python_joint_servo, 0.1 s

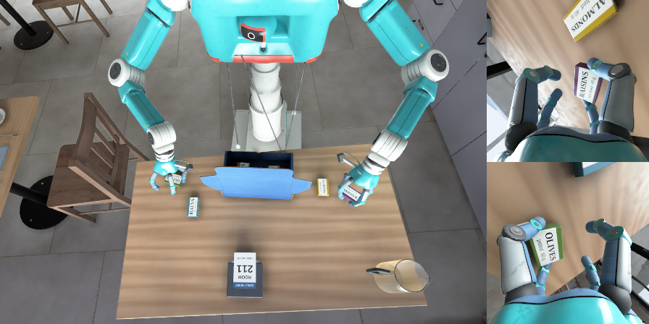R joints 40 46 -43 94 36 -77 103, 557 -315 28, 44 -10 -89, 45 -83 32, 79, tips 0 -50 123, 42 0 123, 0 42 123, -48 0 123. L joints 39 53 -39 88 65 -57 41, 578 299 58, 46 -32 -83, -89 -24 -39, 54, tips 0 45 123, 23 0 120, 0 -22 119, -44 0 123. Torso joints 391. Base. Camera 860 60 918, -41 -12 -90, -9 99 -9
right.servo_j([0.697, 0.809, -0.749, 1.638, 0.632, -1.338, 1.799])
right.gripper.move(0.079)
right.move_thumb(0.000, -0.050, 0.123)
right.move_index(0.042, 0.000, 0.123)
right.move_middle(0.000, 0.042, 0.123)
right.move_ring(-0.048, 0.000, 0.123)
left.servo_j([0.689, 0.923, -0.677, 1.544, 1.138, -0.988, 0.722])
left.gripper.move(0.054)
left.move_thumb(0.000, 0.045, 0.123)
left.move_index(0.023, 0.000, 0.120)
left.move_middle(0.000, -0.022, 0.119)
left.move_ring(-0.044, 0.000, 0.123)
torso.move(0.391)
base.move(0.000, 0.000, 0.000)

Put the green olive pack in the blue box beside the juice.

right.servo_j([0.695, 0.809, -0.750, 1.639, 0.630, -1.335, 1.800])
right.gripper.move(0.059)
right.move_thumb(0.000, -0.041, 0.123)
right.move_index(0.031, 0.000, 0.121)
right.move_middle(0.000, 0.030, 0.121)
right.move_ring(-0.033, 0.000, 0.122)
left.gripper.move(0.039)
left.move_thumb(0.001, 0.032, 0.122)
left.move_ring(-0.025, 0.007, 0.119)
